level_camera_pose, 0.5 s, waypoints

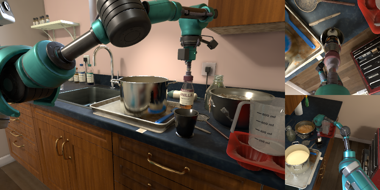R 158 70 567, 0 100 0, 53 0 -84, 0. Camera 1201, 0 24 97, 100 0 0
R540518392500600500553500416000

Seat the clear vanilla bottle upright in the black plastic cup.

R539527392500600500553500416000
